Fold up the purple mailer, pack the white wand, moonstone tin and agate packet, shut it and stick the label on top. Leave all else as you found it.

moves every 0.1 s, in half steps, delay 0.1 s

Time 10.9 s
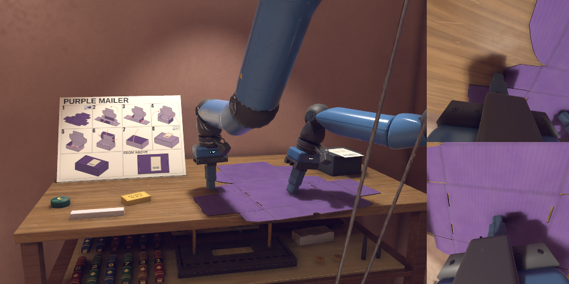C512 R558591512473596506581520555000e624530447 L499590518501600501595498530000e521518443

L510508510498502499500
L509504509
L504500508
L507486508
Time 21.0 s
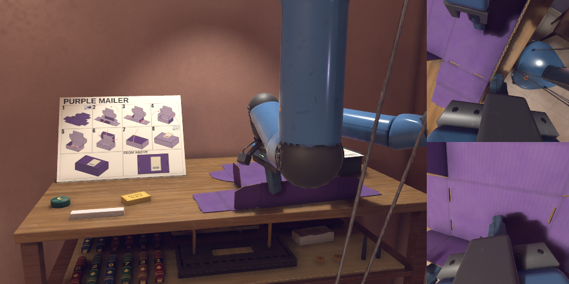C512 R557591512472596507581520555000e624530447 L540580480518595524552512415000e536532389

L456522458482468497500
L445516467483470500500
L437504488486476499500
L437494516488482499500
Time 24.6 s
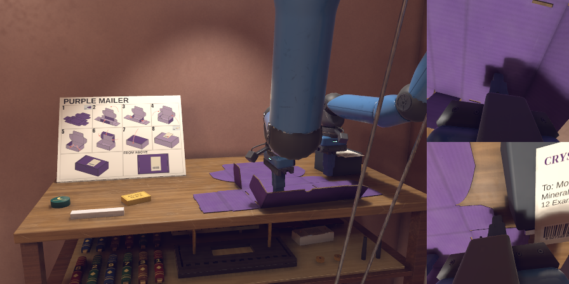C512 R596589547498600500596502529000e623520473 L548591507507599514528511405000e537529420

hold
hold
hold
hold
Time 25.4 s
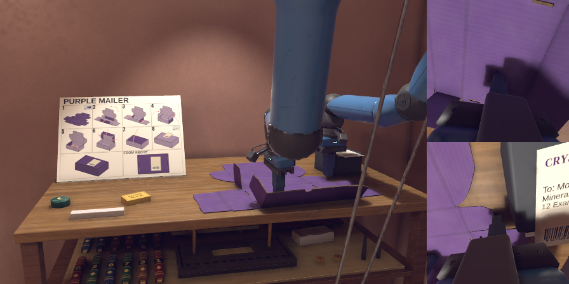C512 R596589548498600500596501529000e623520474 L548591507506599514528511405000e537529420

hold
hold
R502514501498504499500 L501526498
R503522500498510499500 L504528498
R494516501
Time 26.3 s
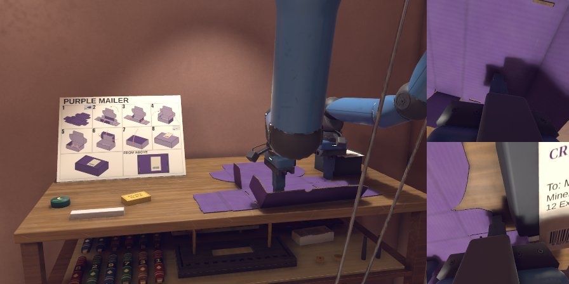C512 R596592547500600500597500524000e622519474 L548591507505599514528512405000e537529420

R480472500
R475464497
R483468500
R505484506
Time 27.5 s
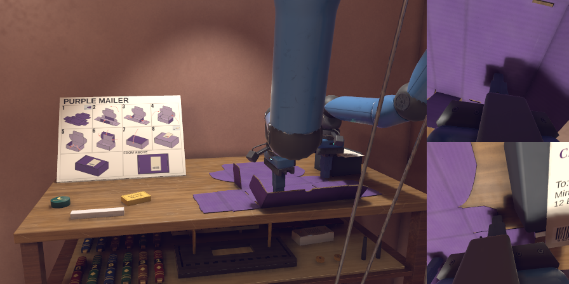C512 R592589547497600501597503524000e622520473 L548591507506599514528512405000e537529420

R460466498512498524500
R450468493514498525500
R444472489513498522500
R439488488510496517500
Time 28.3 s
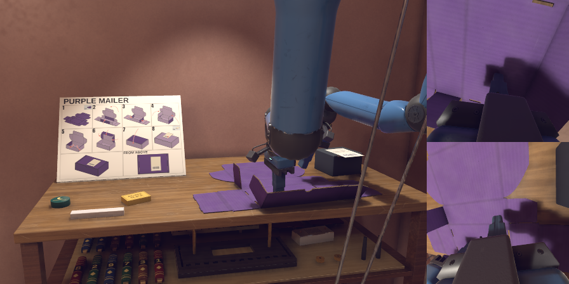C512 R571581541471595514593525528000e623525462 L548591507505599514528512405000e537529420

R472544497
R487530501
R498508503
R508474506502498501500
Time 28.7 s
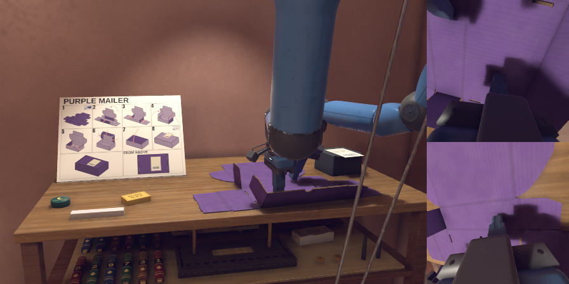C512 R564589539471595514593525528000e620524463 L548591507506599514528512405000e537529420

R518446509503500502500
R529436511509500501500
R536436509513500502510
R540442492512502497509
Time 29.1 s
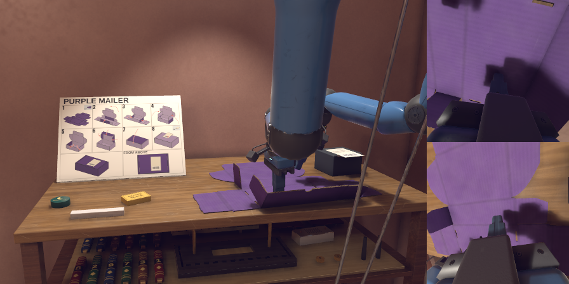C512 R568578540469594518592525530000e623526460 L548591507506599514528512405000e537529420

R538450476508504489523
R535470459500506480500
R527488456491506471523
R509504501481504471500
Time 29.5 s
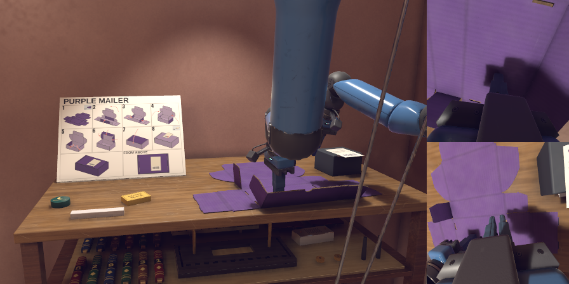C512 R577567534477594524595516528011e626529452 L548591507505599514528512405000e537529420

R487516555476504475514
R478524581476502482500
R478528581478502486500
R487540555478500489500
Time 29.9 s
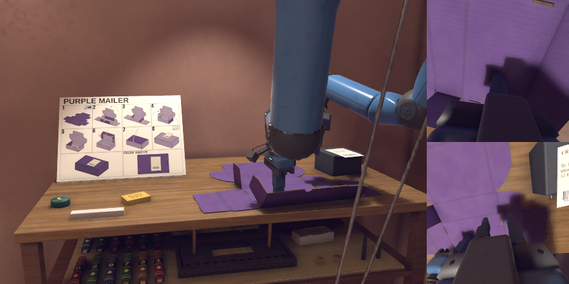C512 R576569541495599510597502525040e617522467 L548591507506599514528512405000e537529420

R495556524480500493497
R498566506484500495500
R500566503485500497500
R500548503490500497500
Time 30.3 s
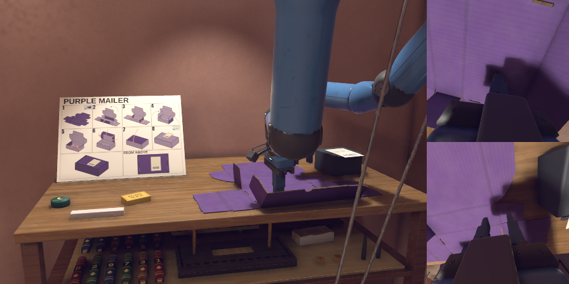C512 R574578548501600496597500524040e610511481 L548591507506599514528512405000e537529420

R500522503496500499500
hold
R500504503500500500464
hold
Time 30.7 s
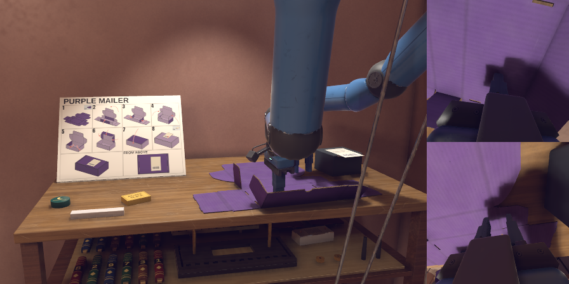C512 R574586547503600490597500524037e609508485 L548591507506599514528512405000e537529420

hold
hold
hold
hold
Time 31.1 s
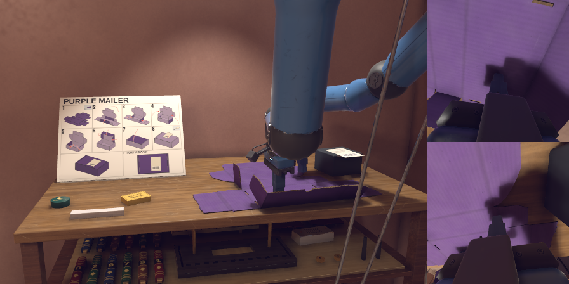C512 R574586547503600491597500524000e609508485 L548591507505599514528512405000e537529420

hold
hold
R501504506
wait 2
R538506506503500502500 L505528496
R575510506508500503500 L508530496
R589512503509500504500
R584514504509500504500
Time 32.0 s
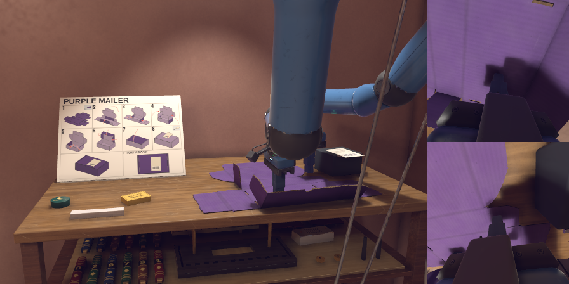C512 R582587548501600494597500524000e614513481 L548591507505599514528512405000e537529420

R561526505508500503500
R532536504
R512528504502500501500
R499512504
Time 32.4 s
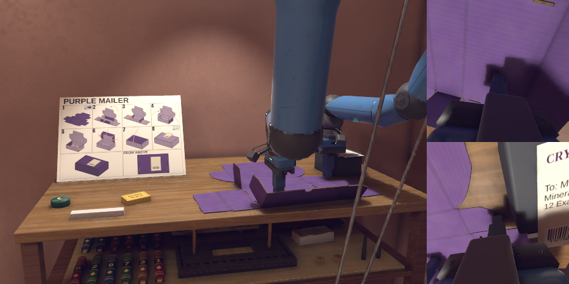C512 R595591547499600499597501524000e622519474 L548591507505599514528512405000e537529420

R490506503
R486504502
R484502501
R484500501
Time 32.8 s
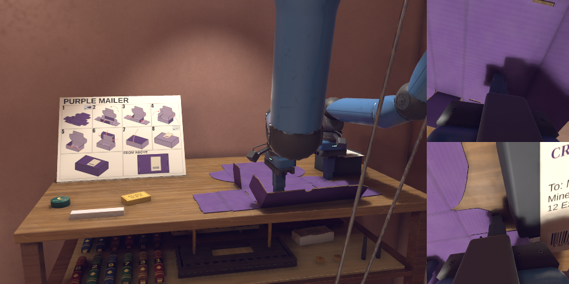C512 R596592547499600500597501524000e622520474 L548591507504599514528512405000e538529420

R483486500
R480472500
R478470499
R477474498
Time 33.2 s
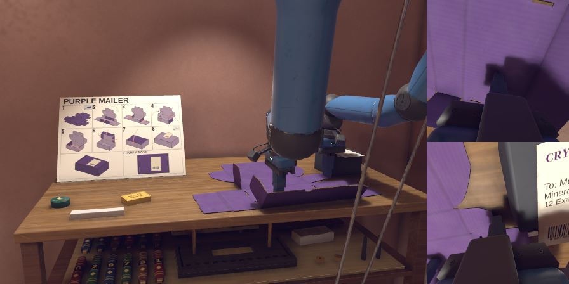C512 R595589547500600500597500524000e622520473 L548591507504599514528512405000e538529420

R475480497
R478486496
R496498502
R515512506
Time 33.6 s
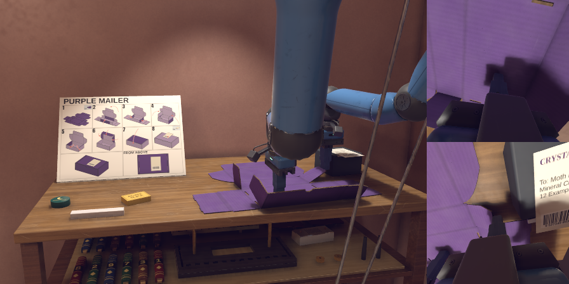C512 R592583547500600501597500524000e621520473 L548591507504599514528512405000e538529420

R521540508
R517560507
R508544506
hold
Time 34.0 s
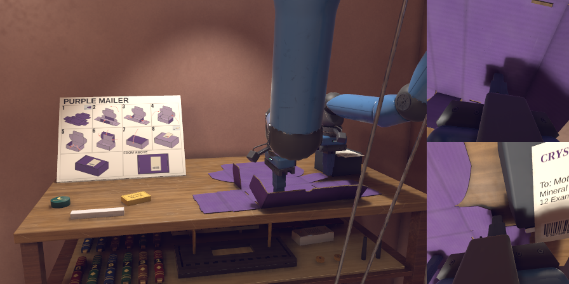C512 R595588547499600500597501524000e623520473 L548591507505599514529512405000e537529420

hold
hold
R488504503
R476500502 L508528496
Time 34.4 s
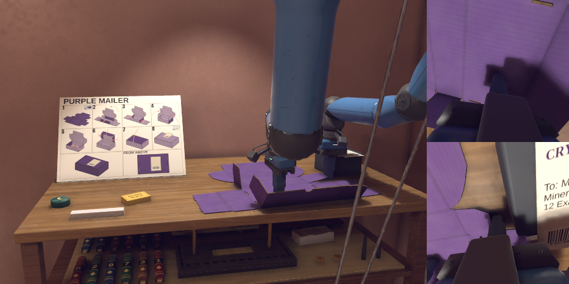C512 R596591547498600500597502524000e623520474 L548591507505599514528512405000e538529420

R473484500502498507500
R468470499504498515500
R459468495507498520500
R446468493512498524500
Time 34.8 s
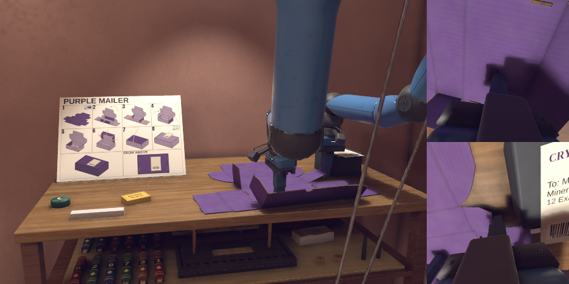C512 R593587547494600502597505525000e623521472 L548591507504599514528512405000e538529420

R433474486514498528500
R430482484514498525500
R435488487509498519500
R438502487504498515500
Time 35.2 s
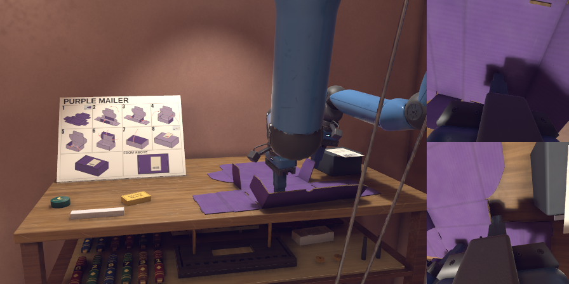C512 R580580544477596512594519528000e624525464 L548591507505599514528512405000e538529420

R442520487
R450536491
R459544495
R471544499
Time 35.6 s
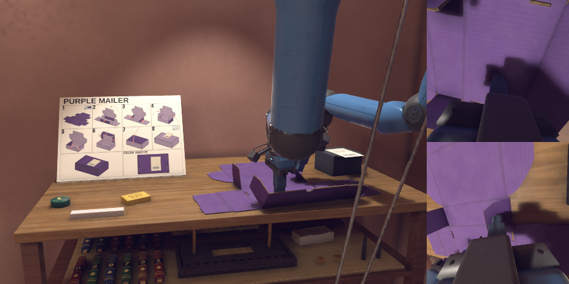C512 R569582541470595514592525529000e621525462 L548591507505599514528512405000e538529420

R487530501
R498508503
R510474507502500501500
R518446509503500502500
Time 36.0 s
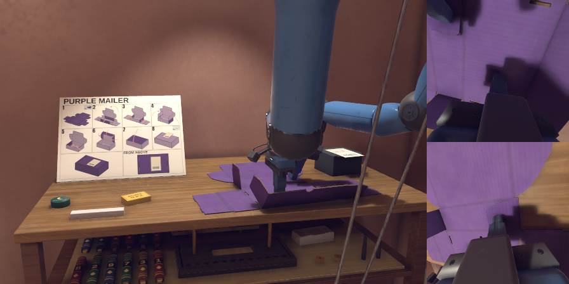C512 R564589540470594514592525529000e620524463 L548591507505599514528512405000e538529420

R530436510508500503500
R537436507513500502510
R539442494512502497509
R538450476508504489523
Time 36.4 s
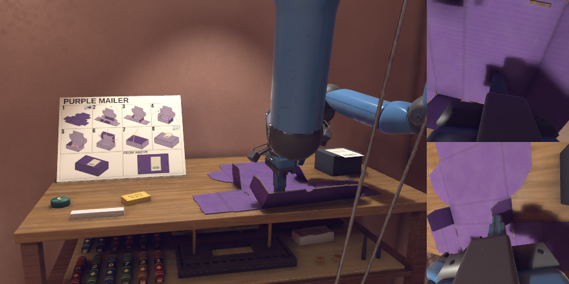C512 R570575540468593520592525531000e624527458 L548591507505599514528512405000e538529420

R535468459501506478500
R529488457491508471523
R509504501481506471500
R488516553478502476531
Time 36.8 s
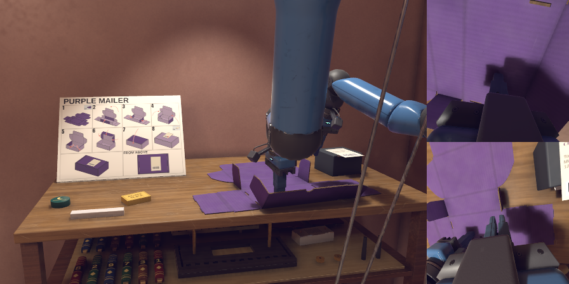C512 R578567532483596523596511527008e626529452 L548591507505599514528512405000e538529420

R479524579476502482500
R479528579476502485504
R487538555478500489500
R494554525482500494497
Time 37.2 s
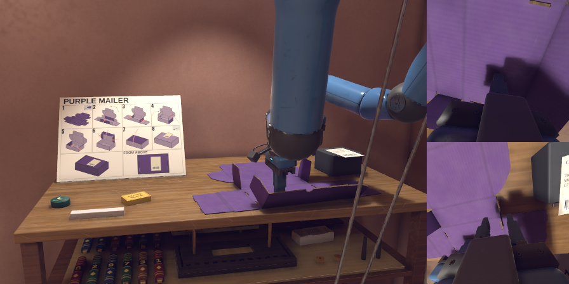C512 R574571545498600506597501525039e614518473 L548591507505599514528512405000e538529420

R498566506484500495500
R500568503484500495500
R500548503490500497500
R500522503
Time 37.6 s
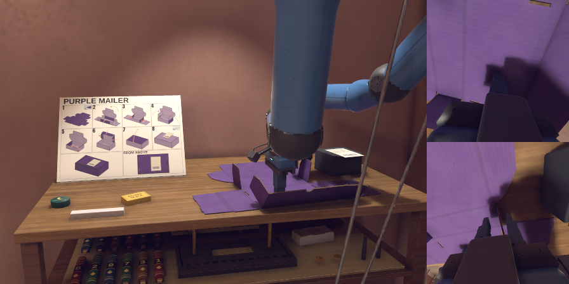C512 R573584548503600492597499525036e609508484 L548591507505599514528512405000e538529420

hold
R500502503499500502464
R500502503
hold
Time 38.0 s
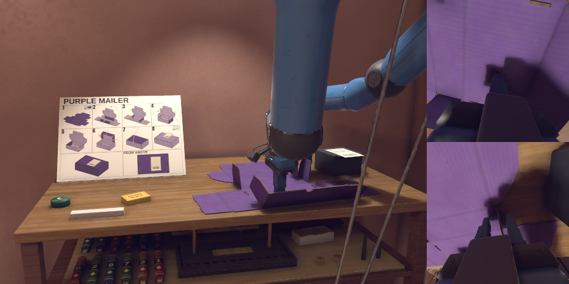C512 R573586547503599490597500525036e608507486 L548591507505599514528512405000e538529420

hold
hold
hold
hold
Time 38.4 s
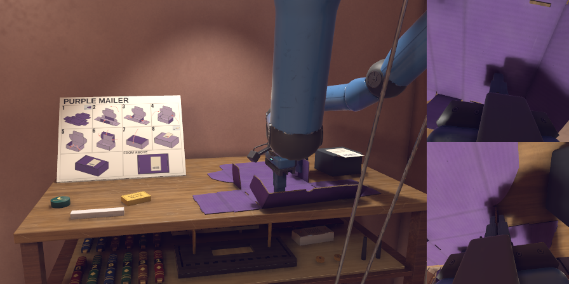C512 R573586547502599490597500525007e608507486 L548591507505599514528512405000e538529420

hold
R501504506500502500504
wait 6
R503496492504504501500 L504528495
R506486482512504501500 L502528494
